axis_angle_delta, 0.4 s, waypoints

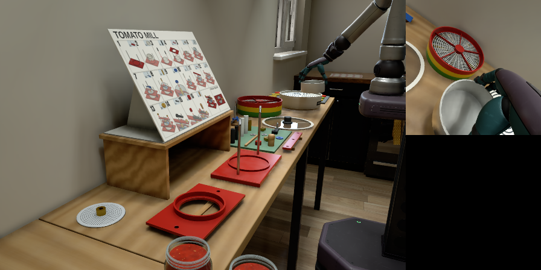R 395 -118 174, 4 6 -100, 100 -1 4, 96, tips 15 -21 118, 21 107 124, 4 108 124, -12 103 122, -28 102 103. Base. Camera 144 1656 395, 43 -86 -29, -89 -45 0

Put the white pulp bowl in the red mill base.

position: 0.0 0.0 0.0; rotation: -1.00 0.05 -0.06 0.1; thumb: -0.1 0.7 0.2; index: -0.1 -0.7 0.2; middle: 0.0 -0.3 0.0; ring: 0.0 -0.1 0.0; little: 0.0 0.0 0.0
base: -0.8 6.8 -0.1
